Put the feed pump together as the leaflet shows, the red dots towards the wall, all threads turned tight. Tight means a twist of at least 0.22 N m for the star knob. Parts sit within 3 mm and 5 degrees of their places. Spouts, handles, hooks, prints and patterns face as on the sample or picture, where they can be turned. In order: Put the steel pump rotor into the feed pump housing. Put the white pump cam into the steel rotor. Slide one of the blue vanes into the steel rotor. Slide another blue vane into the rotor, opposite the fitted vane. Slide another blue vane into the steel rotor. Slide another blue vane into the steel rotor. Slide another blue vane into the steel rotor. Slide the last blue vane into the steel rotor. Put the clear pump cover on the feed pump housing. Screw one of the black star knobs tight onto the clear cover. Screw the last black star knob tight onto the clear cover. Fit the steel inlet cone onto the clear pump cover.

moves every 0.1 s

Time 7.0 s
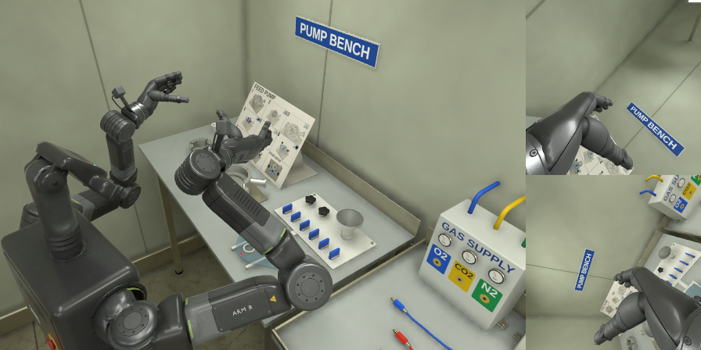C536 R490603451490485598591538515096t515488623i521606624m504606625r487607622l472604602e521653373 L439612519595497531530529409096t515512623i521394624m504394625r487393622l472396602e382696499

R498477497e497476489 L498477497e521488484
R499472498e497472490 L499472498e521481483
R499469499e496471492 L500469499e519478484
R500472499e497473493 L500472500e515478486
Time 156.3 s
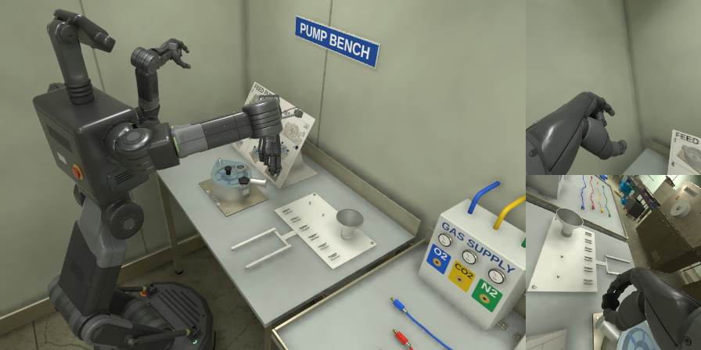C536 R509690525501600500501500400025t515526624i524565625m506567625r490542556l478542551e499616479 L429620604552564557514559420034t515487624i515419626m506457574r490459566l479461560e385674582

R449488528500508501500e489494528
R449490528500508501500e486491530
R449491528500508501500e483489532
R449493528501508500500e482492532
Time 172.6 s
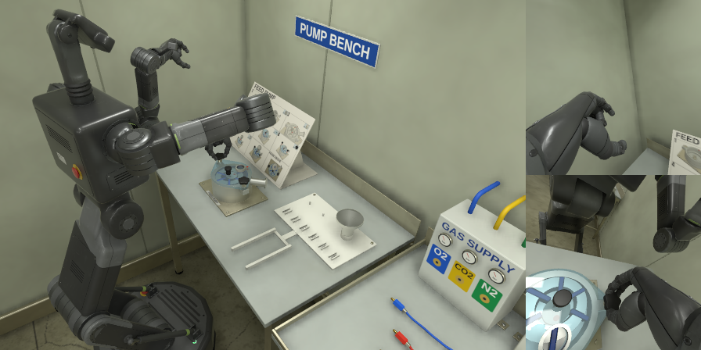C536 R460697554501600499400501503021t509528623i526561625m505567624r490542556l478542551e496619489 L429620604552564556514559420034t515487624i515419626m506457574r490459566l479461560e385674582

R500498500500521500500
R500498500501520500500t516538482i494475488
R501498501501514500500
Rt519538481r500501500
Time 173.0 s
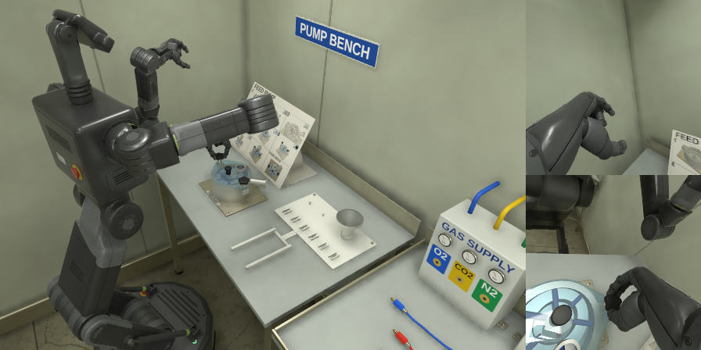C536 R459697554500600499403500523021t507528622i523561625m504568624r490542556l478542551e498617484 L429619604552564557514559420034t515487624i515419626m506457574r490459566l479461560e385674582

hold
hold
Rt520539481i496475488
hold
Rt521539481i495474488
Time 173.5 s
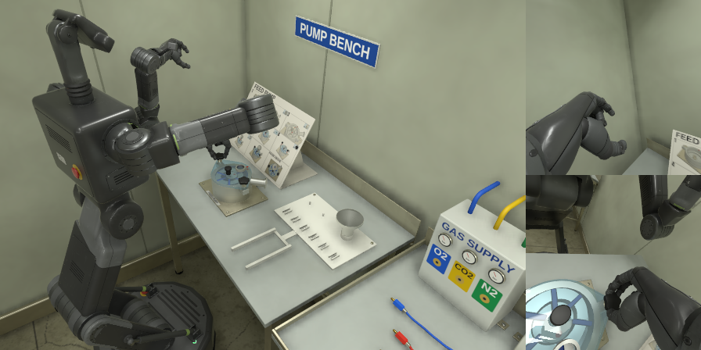C536 R459697554500600499403500524020t509529623i526561625m505568624r490543556l478542551e498617484 L429620604552564556514559420034t515487624i515419626m506457574r490459566l479461560e385674582

R499499499500500500500
Rt520539480i493474487
hold
hold
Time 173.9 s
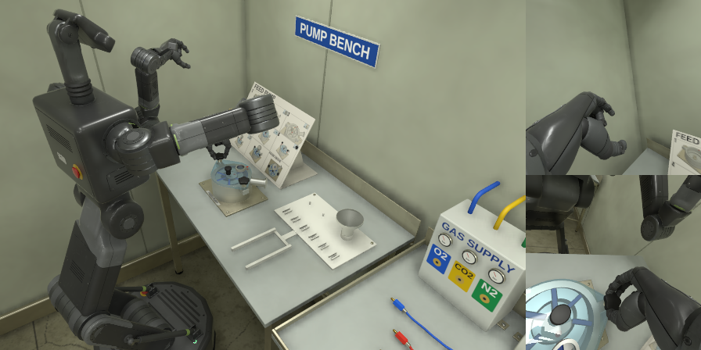C536 R459697554500600499403500523021t509528623i525561625m504567624r490543556l478542551e498617484 L429620604552564556514559420034t515487624i515419626m506457574r490459566l479461560e385674582

hold
hold
R500499500500498499500t512521494i497486495m501491497
R501498501501494498500t500501500i500499500m500499500
R501498501501494499500t500499500i500501500m500501500
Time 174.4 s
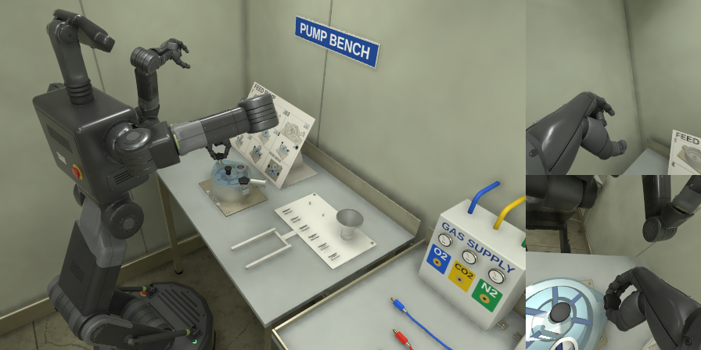C536 R459697554501600499402501518023t510527623i525562626m504568624r490543556l478542551e497617485 L429619604552564557514559420034t515487624i515419626m506457574r490459566l479461560e385674582

R501499500500496499500t499499500i499501500m500501500
R500499500t500498499i499501499m500502499
R500497500t500497500i499501500m500502500
R499491500t502492500i500510499m501509500r500498503l501498502
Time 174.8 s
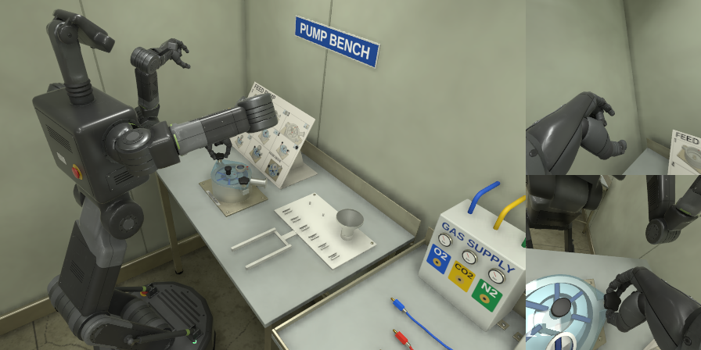C536 R460697554501600499401502514028t509525623i526566626m504571624r490543556l478542551e497617486 L429620604552564556514559420034t515487624i515419626m506457574r490459566l479461560e385674582

R499485500t504490501i500514499m502514500r500497504l500499503
R500481499501501501500t504492501i499515498m503513500r500498507l501498505
R502482496t503496501i498507499m502504500l500499504
R507485491501504502500t502499501i498500501m501497501r500500504
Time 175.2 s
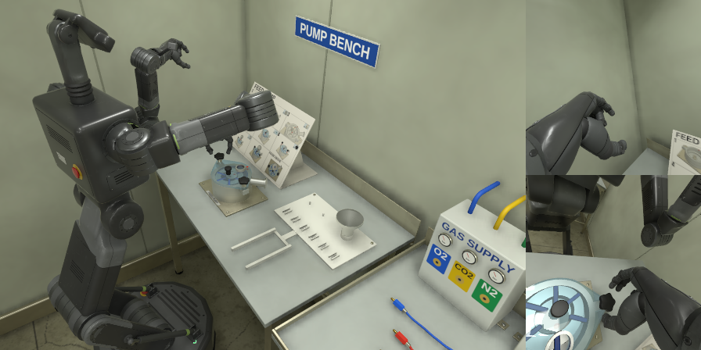C536 R460691554501600500401501516052t513516624i525581624m506584625r490540562l478540556e497614484 L429620604552564556514559420034t515487624i515419626m506457574r490459566l479461560e385674582

R514487487501507503500i499497501m500494500l500500502
R523492481502512505500i500497501m500495500r500500502
R529496475502515507500m500497500r500500502l500500502
R534498470503517508500
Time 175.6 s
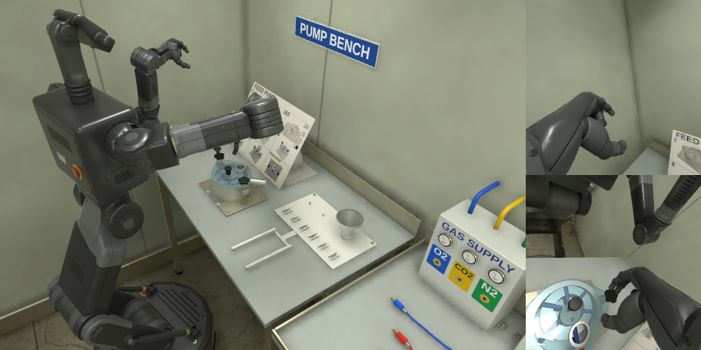C536 R469687547494600503405494530047t514516624i524578625m507578625r490540565l478540558e501615470 L429620604552564556514559420034t515487624i515419626m506457574r490459566l479461560e385674582

R536498468504518508500l501500501
R537498468505519507500
R536498468505519507500
R536498469506519507500
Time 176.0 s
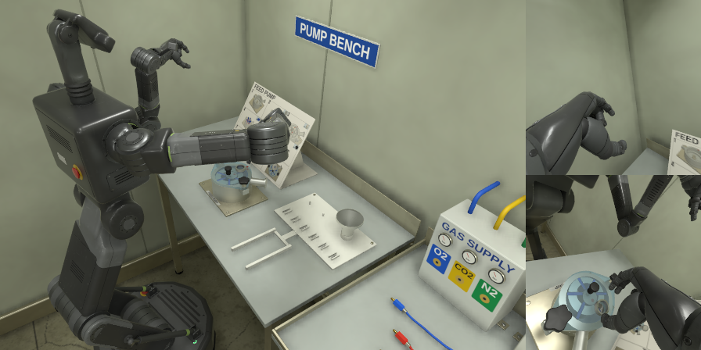C536 R483687535485598512417481552047t515516624i524578625m507578625r490540566l479540559e503620448 L429619604552564556514559420034t515487624i515419626m506457574r490459566l479461560e385674582

R535498469506519507500
R536498469506519506500
R536499468507519505500
R535499469507519505500
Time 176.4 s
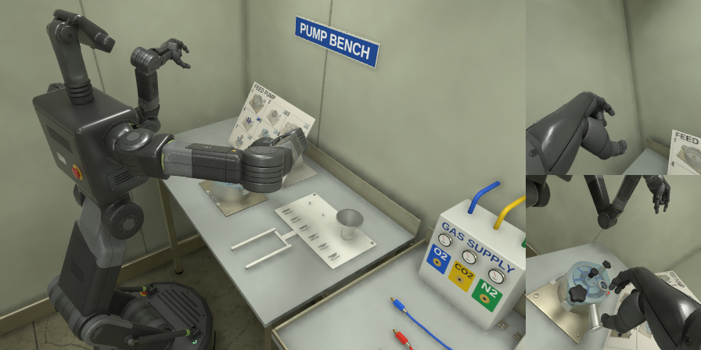C536 R498687523482595525435469570047t515516624i524578625m507578625r490540566l479540559e499625428 L429620604552564556514559420034t515487624i515419626m506457574r490459566l479461560e385674582

R534499468508519505500
R535499468508519504500
R535500468508519503500
R534500469508518503500
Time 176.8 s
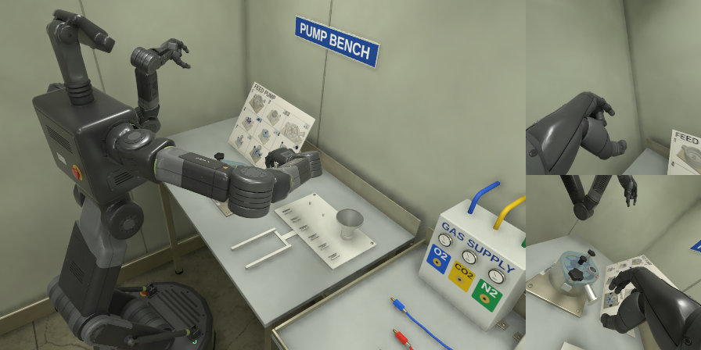C536 R513687511484590540457457580047t515516624i524578625m507578625r490540566l479540559e493630414 L429619604552564556514559420034t515487624i515419626m506457574r490459566l479461560e385674582

R534501469509519503500
R534501469509519502500
R534502468509519501500
R535502468509519500500
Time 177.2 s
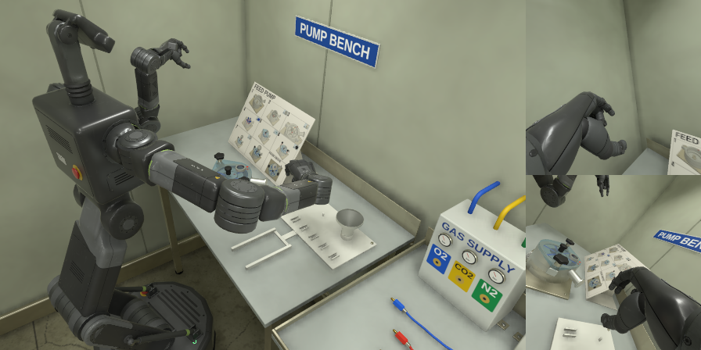C536 R528687499494584554481446582047t515516624i524578625m507578625r490540566l479540559e487631405 L429619604552564556514559420034t515487624i515419626m506457574r490459566l479461560e385674582

R534503469509519500500
R534504469509519499500
R533505470509519499500
R533505470509519498500
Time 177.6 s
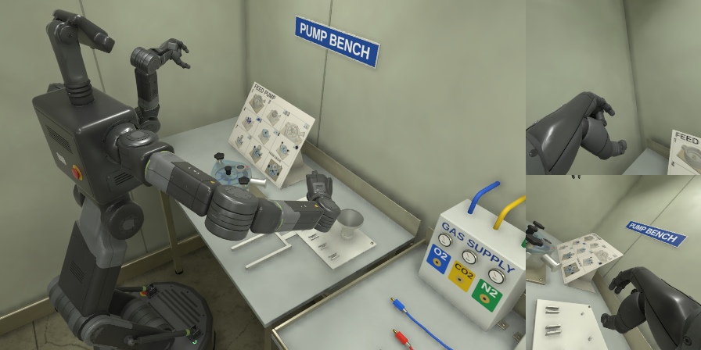C536 R542689487509576564501436577047t515516624i524578625m507578625r490540566l479540559e484632401 L429619604552564557514559420034t515487624i515419626m506457574r490459566l479461560e385674582

R533505470508519498500
R533506470508519497500
R533507471508519497500
R531508473508518496500
